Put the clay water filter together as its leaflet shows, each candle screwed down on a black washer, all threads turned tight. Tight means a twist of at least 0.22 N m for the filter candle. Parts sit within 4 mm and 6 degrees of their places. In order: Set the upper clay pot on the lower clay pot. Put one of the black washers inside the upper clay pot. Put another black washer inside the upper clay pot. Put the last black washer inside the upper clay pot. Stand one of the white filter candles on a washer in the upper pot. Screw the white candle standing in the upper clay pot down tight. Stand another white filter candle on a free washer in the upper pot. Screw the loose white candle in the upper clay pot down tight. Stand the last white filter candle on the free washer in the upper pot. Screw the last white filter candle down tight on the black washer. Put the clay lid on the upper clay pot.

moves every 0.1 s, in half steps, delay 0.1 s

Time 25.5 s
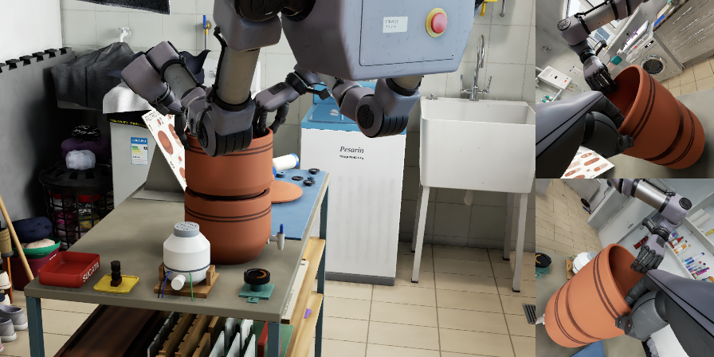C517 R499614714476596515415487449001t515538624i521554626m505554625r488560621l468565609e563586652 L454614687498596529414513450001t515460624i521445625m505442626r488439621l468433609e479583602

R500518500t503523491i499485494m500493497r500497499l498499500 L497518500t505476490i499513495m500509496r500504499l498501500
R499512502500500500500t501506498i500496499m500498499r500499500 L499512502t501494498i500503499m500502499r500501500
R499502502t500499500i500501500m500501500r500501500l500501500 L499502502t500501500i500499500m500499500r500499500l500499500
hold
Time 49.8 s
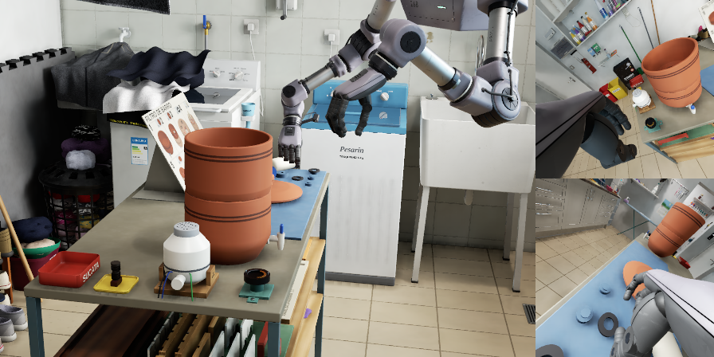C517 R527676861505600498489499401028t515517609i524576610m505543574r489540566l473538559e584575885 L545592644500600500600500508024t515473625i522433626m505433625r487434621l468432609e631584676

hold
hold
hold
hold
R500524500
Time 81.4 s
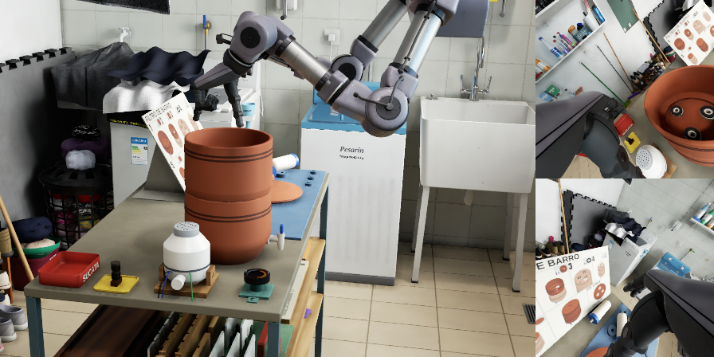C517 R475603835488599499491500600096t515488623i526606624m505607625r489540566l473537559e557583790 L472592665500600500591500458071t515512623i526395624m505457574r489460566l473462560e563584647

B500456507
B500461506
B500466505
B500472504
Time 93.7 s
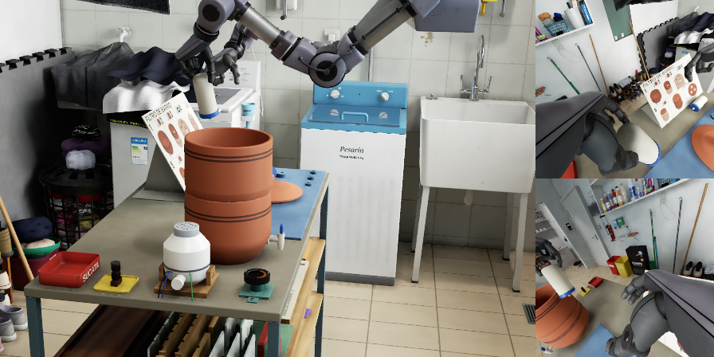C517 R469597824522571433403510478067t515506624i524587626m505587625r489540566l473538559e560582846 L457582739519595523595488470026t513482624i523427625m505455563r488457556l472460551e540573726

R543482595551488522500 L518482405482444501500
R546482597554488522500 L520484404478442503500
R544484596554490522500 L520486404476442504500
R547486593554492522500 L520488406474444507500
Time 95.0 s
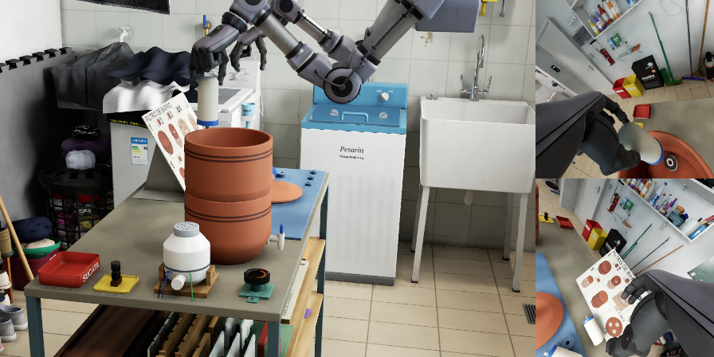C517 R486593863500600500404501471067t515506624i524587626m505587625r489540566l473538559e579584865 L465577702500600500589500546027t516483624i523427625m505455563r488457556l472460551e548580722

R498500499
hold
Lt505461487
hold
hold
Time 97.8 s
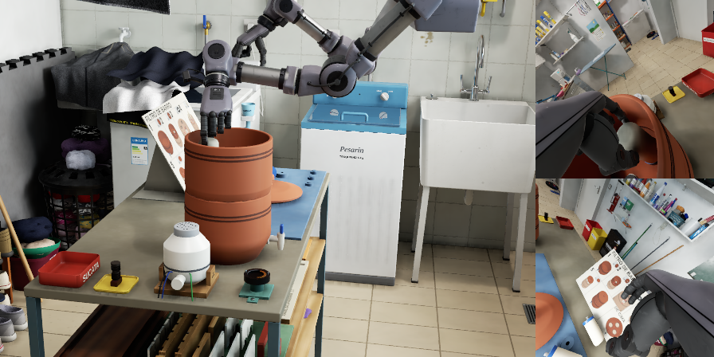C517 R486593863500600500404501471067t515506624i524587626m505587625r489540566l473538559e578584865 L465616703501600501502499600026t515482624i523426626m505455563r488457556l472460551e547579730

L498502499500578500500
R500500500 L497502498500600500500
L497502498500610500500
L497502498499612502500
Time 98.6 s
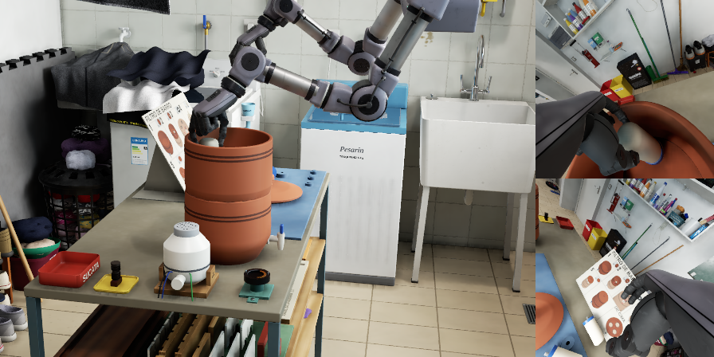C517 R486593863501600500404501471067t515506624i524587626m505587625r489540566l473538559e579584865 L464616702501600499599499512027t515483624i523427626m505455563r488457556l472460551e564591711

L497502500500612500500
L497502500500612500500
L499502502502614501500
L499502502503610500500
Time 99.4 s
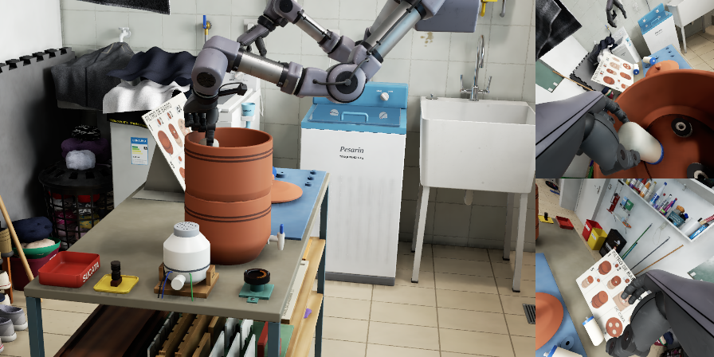C517 R486593863500600500404501471067t515506624i524587626m505587625r489540566l473538559e579584865 L464616703498600499507499400027t516482624i523426626m505455563r488457556l472460551e539571696

L500494500501536498500
L500494500500514500500
hold
L498494499
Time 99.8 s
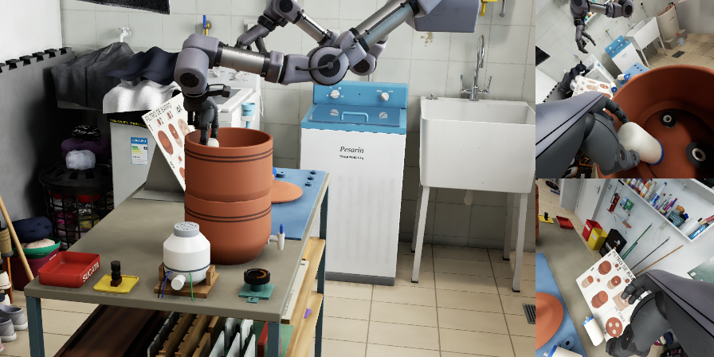C517 R486593863500600500404501471067t515506624i524587626m505587625r489540566l473538559e578584865 L464616703498600500485500401027t515482624i523426626m505455563r488457556l472460551e535566697

Lt505471492i497530490
L498494499500500497500t502490499i499511498
L497492500500496497500t500501500i500499500
L497486500501476498500
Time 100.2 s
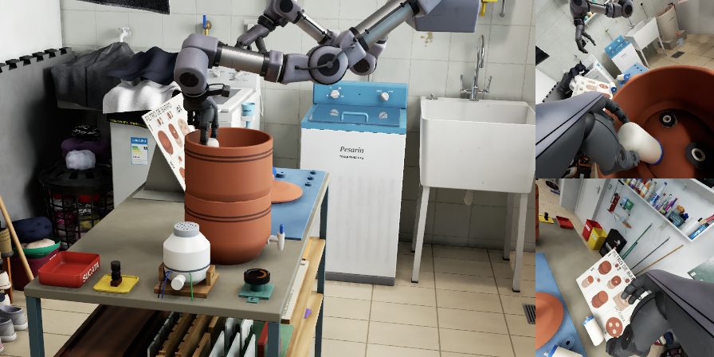C517 R486593863500600500404501471067t515506624i524587626m505587625r489540566l473538559e579584865 L464616703500600500486500401029t515484625i523425626m505455563r488457556l472460551e534566698

L497482498500452500500
L501488496500422500500t500500499i500499500
L501494496500398500500t500503500i500497500
L504498495501386498500t500506500i501494500m500501505r500502504l500502504
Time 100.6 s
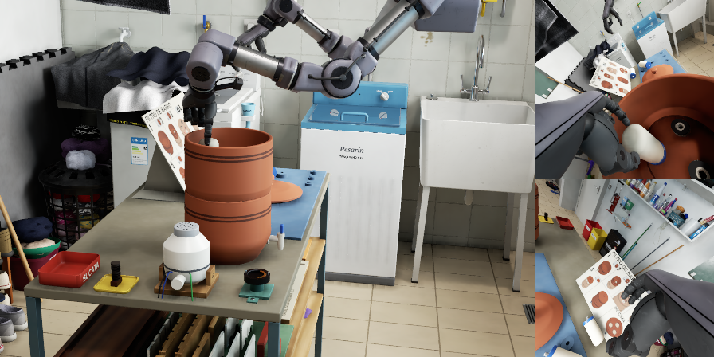C517 R486593863501600500404501471067t515506624i524587626m505587625r489540566l473538559e578584865 L463612703500600499539499408030t515485624i523423626m505455563r488457556l472460551e547578693

L502500497502386501500t500504500i500496500m500502507r500503506l500501504
L503502500500386503500t500501500i500499500m500501507r500502508l500501505
L504502498500384500500m500500506l500501504
L504502498500384500500m500499504r500500504l500501504
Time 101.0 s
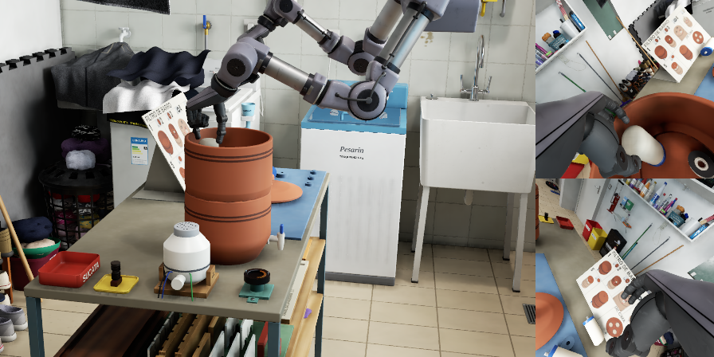C517 R486593863501600500404501471067t515506624i524587626m505587625r489540566l473538559e579584865 L464612702501600501595499469035t515488624i523420626m505457571r489460564l473462557e562589701

L504502498499386502500t500499500
L504502501497384500500m500500501
L503502502497384498500m500500501
L503502502497384498500
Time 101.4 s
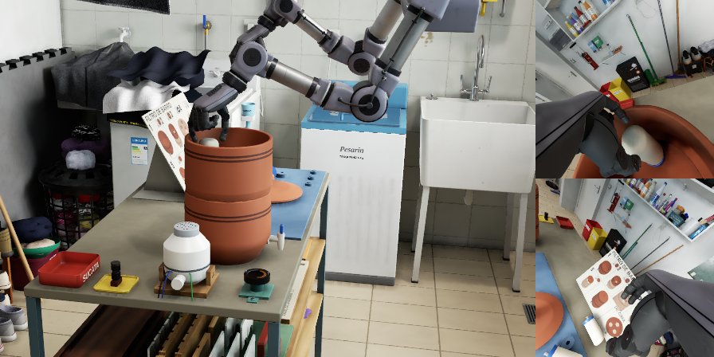C517 R486593863501600500404501471067t515506624i524587626m505587625r489540566l473538559e579584864 L465612702500600501587499550034t515488624i523420626m505457574r489460566l473462559e563590721

L503502502497384498500
L503504505497386498500
L501506506497390498500
L502512504497410498500
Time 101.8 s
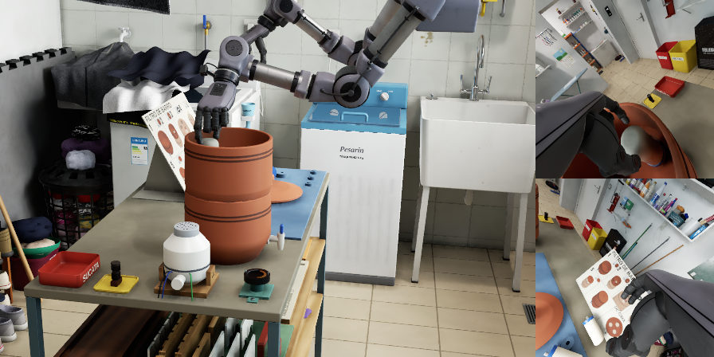C517 R486593863500600501404501471067t515506624i524587626m505587625r489540566l473538559e579584864 L465613702499600501521499598034t515487624i523420626m505456574r489460566l473462559e551581730

L500514503498432499500t500498500i500502500
L502512501498466499500t500495500i499505500
L502506501i499505500
L502504501t500501500i499506500
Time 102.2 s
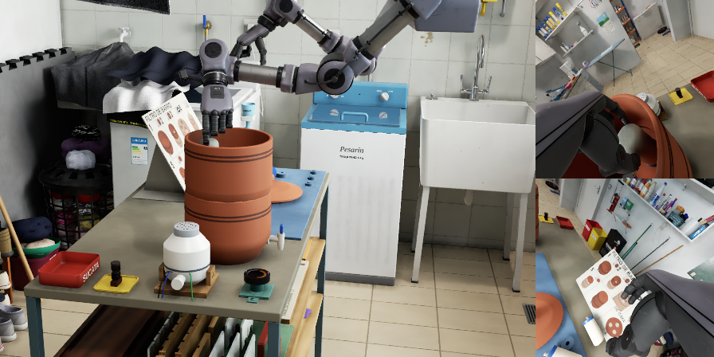C517 R486593863500600500404501471067t515506624i524587626m505587625r489540566l473538559e579584865 L465615703500600499490500599030t515485624i523424626m505456574r489460566l473462559e544576730

L500504500500504500500t500501500i500501500
L498504499500524500500t500494500i499507499m500500499r500500499
L500502500501548498500t501485498i499513497m500500497r500500497l500500497
L501502498501578498500t501481497i499517496
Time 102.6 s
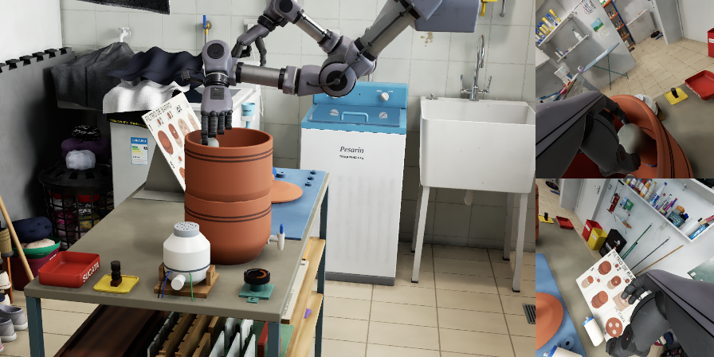C517 R486593863500600500404501471067t515506624i524587626m505587625r489540566l473538559e579584865 L465616702500600500507500600028t515484624i523426626m505456573r489460565l473462558e548579730

L500502497500602500500m500500497r500500497
L500502497500612500500t501482497i498518496m500500497r500500497l500500498
L498502496500614500500m500500497r500500497l500500498
L498502496502614501500m500500497r500500497l500500498
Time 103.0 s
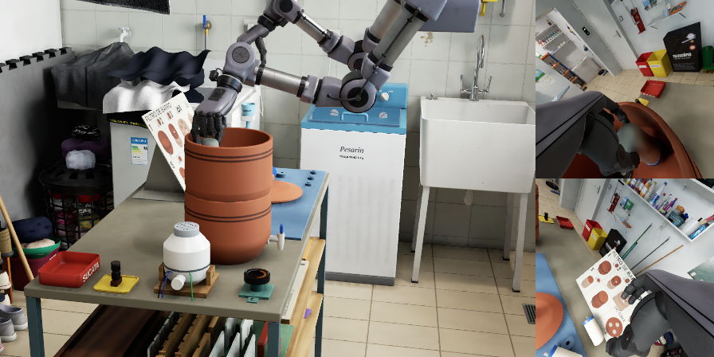C517 R486593863501600500404501471067t515506624i524587626m505587625r489540566l473538559e579584865 L465616702501600500576499565028t515484624i523427626m505456569r489460561l473462555e561589725

L498502496502616501500
L497500498500618500500m500500497r500499497l500499498
L498500499500616500500
L498502499502616501500m500500497l500499498
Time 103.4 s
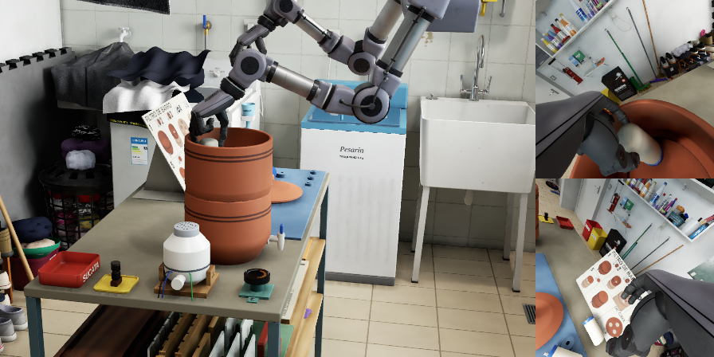C517 R486593863501600500404501471067t515506624i524587626m505587625r489540566l473538559e579584865 L464616702501600499599499485028t515484624i523427626m505456565r488459557l473461553e564591707

L497502498503614500500m500499498r500499499l500499498
L497502500501614498500
L497500500501616498500
L497500500503616500500m500499499r500498499l500499500
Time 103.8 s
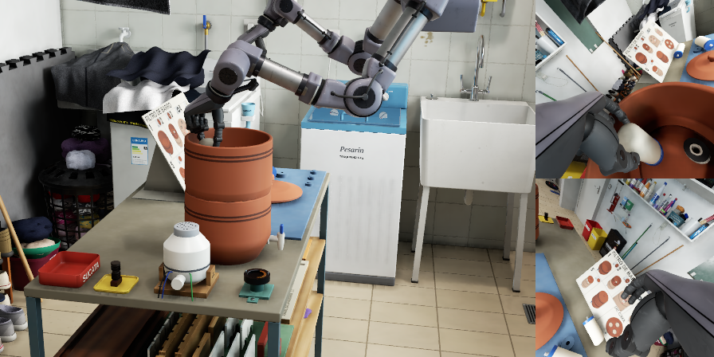C517 R486593863500600500404501471067t515506624i524587626m505587625r489540566l473538559e579584865 L464616703500600499555499416028t515484624i523427626m505455563r488458556l472460551e552581694

L497500500503612500500
L497500500502594501500
L499500502500566500500
L500500500500536500500
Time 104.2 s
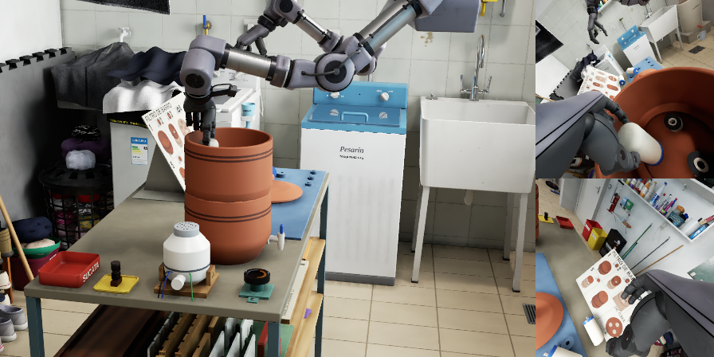C517 R486593863500600500404501471067t515506624i524587626m505587625r489540566l473538559e579584864 L464616703499600500495500400028t516484624i523426626m505455563r488457555l472459551e538570696

L498500499
hold
hold
L497498500t500486498i499514497
L498496499500496500500t500495499i500505499
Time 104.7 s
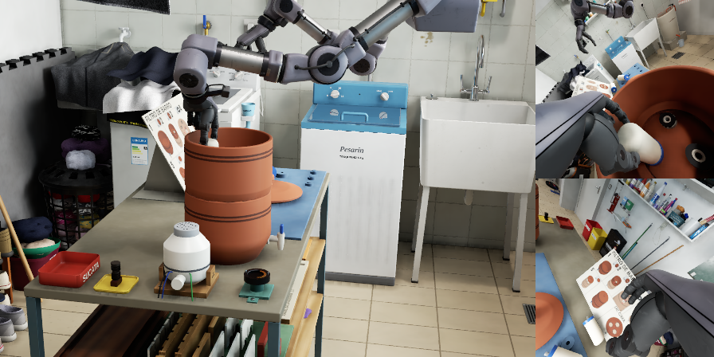C517 R486593863501600500404501471067t515506624i524587626m505587625r489540566l473538559e579584865 L464616703500600500485500401028t515484624i523426626m505455563r488457555l472459551e534566698

L498490499500476500500t500501500i500499500
L497484498500452500500
L498484496498422499500t500501500
L501490496500398500500i500499500
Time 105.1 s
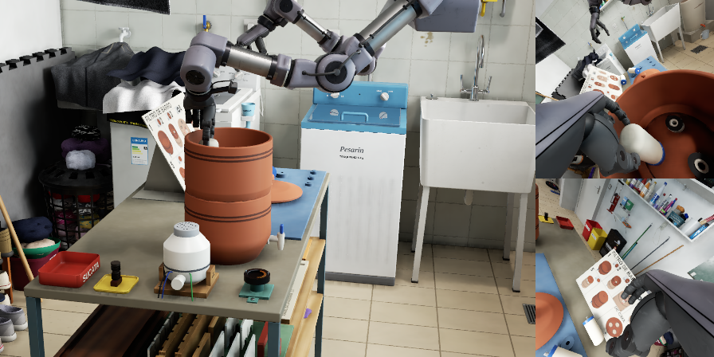C517 R486593863500600500404501471067t515506624i524587626m505587625r489540566l473538559e578584865 L463613703500600499519499402031t515485624i523425626m505455563r488457555l472459551e543574694

L502498497500388500500t500503500i500497500m500500501
L502500497502384501500i500495500m500501505r500502505l500502504
L501500498502384501500t500501500m500501506r500503506l500501504
L504500498500384500500m500500506r500503507l500501505
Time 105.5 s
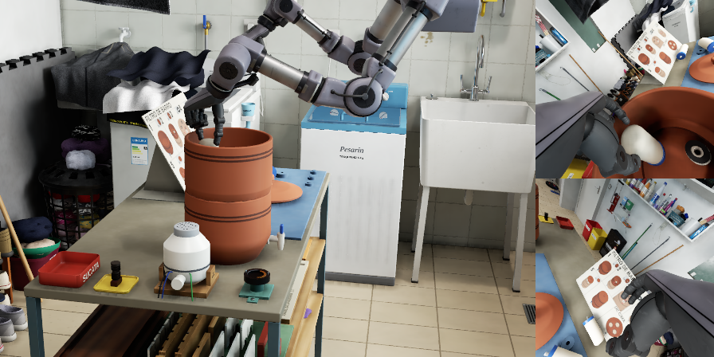C517 R486593863501600500404501471067t515506624i524587626m505587625r489540566l473538559e578584865 L464613702501600500585500448035t515487624i523420626m505456567r488459560l473461554e559587697

L504500498499384502500m500500506r500501505l500501504
L504502498499384502500m500501505r500500504l500501504
L503502500498384499500l500501502
L504502501497384498500l500501501
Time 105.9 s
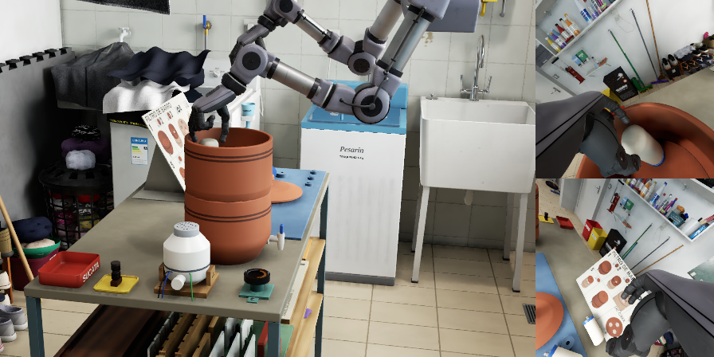C517 R486593863501600500404501471067t515506624i524587626m505587625r489540566l473538559e578584865 L465613701500600501598500520034t515487624i523420626m505456573r489460565l473462559e564591711

L503500502497384498500m500500501r500500501
L503500505497386498500
L502502504497384498500
L501506506497388498500
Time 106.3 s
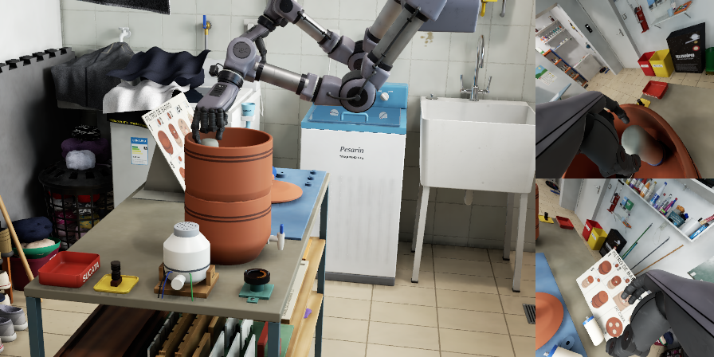C517 R486593863500600500404501471067t515506624i524587626m505587625r489540566l473538559e579584864 L465613702500600501550499587034t515487624i523420626m505456574r489460566l473463559e558587727

L502512504497408498500
L502514504497434498500t500498500i500502500
L502512501498464499500t500495500i499505500
L500506500
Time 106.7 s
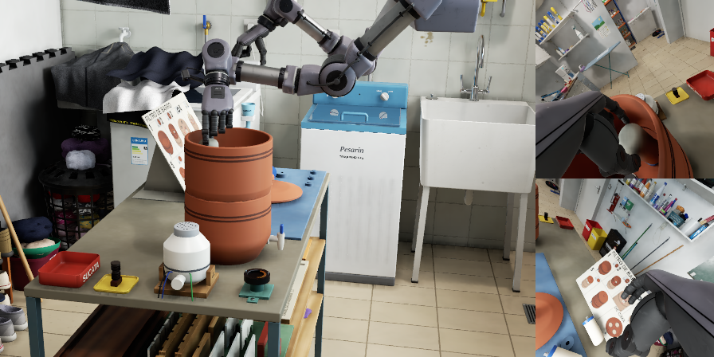C517 R486593863500600500404501471067t515506624i524587626m505587625r489540566l473538559e579584864 L466615703500600500492500600033t515486624i523421626m505456574r489460566l473463559e546577730

Lt500501500i499506500
L500502500500504500500i499506500
L501502498500524500500t501496500i500504499
L500502500501550498500t501488499i499509498m500500497r500500498l500499498
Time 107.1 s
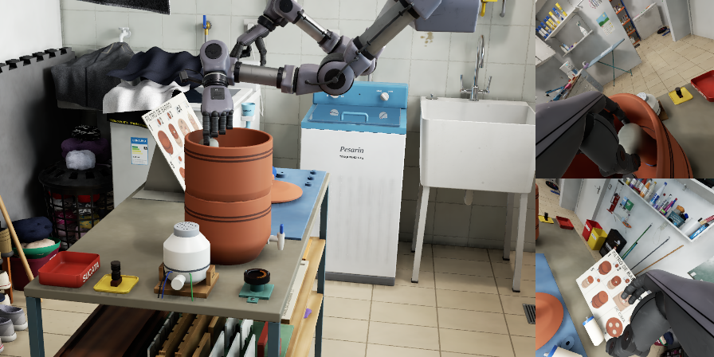C517 R486593863500600500404501471067t515506624i524587626m505587625r489540566l473538559e579584865 L466616702500600500497500600030t515486624i523426626m505456574r489460566l473463559e546578730

L498504499501578498500t501481497i499515496r500500497l500500497
L497502498500602500500i499517496m500500497r500500497
L500502497500614500500t502482497i499518496m500500497r500500497l500500498
L498502496500614500500m500500497r500500497l500500498
